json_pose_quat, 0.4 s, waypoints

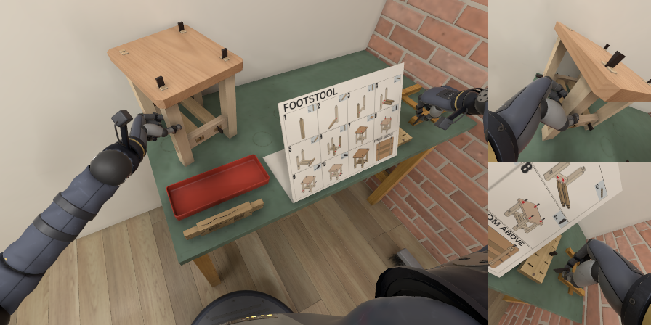R 532 -704 122, 20 -35 -92, 97 20 14, 0, tips 15 36 124, 16 52 126, 6 44 64, -9 41 57, -21 41 52. L 619 65 182, 43 -80 -42, -88 -47 0, 18, tips 15 -24 124, 14 -69 125, 6 -45 63, -10 -43 56, -22 -42 51. Base. Head -14 54. Camera 122 -18 625, 58 -14 -80, -24 -97 0
{"right": {"position": [0.532, -0.704, 0.122], "rotation": [0.191, 0.629, 0.750, -0.070], "gripper": 0.000, "thumb": [0.015, 0.036, 0.124], "index": [0.016, 0.052, 0.126], "middle": [0.006, 0.044, 0.064], "ring": [-0.009, 0.041, 0.057], "little": [-0.021, 0.041, 0.052]}, "left": {"position": [0.619, 0.065, 0.182], "rotation": [0.276, 0.722, -0.434, 0.463], "gripper": 0.018, "thumb": [0.015, -0.024, 0.124], "index": [0.014, -0.069, 0.125], "middle": [0.006, -0.045, 0.063], "ring": [-0.010, -0.043, 0.056], "little": [-0.022, -0.042, 0.051]}, "base": [0.000, 0.000, 0.000], "head": [-0.238, 0.935]}

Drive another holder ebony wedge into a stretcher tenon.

{"right": {"position": [0.530, -0.664, 0.204], "rotation": [0.142, 0.664, 0.733, 0.037], "thumb": [0.016, 0.044, 0.122], "index": [0.018, 0.044, 0.123], "middle": [0.006, 0.045, 0.063], "ring": [-0.011, 0.043, 0.056]}, "left": {"position": [0.618, 0.065, 0.182], "rotation": [0.277, 0.722, -0.433, 0.463], "gripper": 0.002, "thumb": [0.017, -0.050, 0.115], "index": [0.019, -0.040, 0.115], "middle": [0.007, -0.045, 0.063], "ring": [-0.011, -0.043, 0.056]}}
